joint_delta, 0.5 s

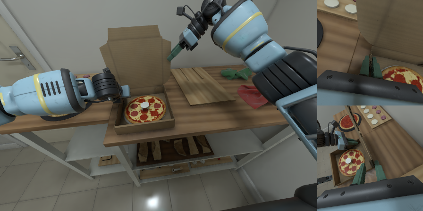R joints 127 19 -61 42 -77 89 -47, 702 -128 209, 16 63 -76, 97 -26 -2, 26. L joints 126 29 -99 97 -130 69 79, 669 119 35, 69 0 -72, 2 -100 1, 8. Torso joints 349. Base. Camera 216 -11 375, 72 -10 -68, -13 -99 0

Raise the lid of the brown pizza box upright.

R540540459661445554444474 L500500499500496500501492 B500500500
